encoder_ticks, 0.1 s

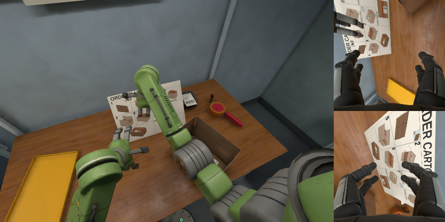R joints -22 8 65 50 46 -127 69, 598 25 255, 32 15 -94, 95 -5 31, 56, tips 18 -36 146, 18 36 147, -18 36 147, -18 -36 147. L joints -32 -68 79 119 25 -118 68, 374 92 286, 59 -8 -80, -81 -6 -59, 126, tips 18 74 146, 18 -74 146, -18 -74 146, -18 74 146. Torso joints 717. Base. Camera 109 -6 799, 63 -12 -77, -18 -98 1
1796,2135,2785,2614,2576,608,2835,56,18,-36,146,18,36,147,-18,36,147,-18,-36,147,1682,1278,2945,3399,2335,708,2817,126,18,74,146,18,-74,146,-18,-74,146,-18,74,146,717,0,0,2048

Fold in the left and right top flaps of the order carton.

1796,2134,2785,2614,2577,608,2835,55,18,-36,146,18,36,147,-18,36,146,-18,-36,147,1680,1278,2946,3398,2334,708,2819,126,18,74,146,18,-74,146,-18,-74,146,-18,74,146,717,-9,-32,2070
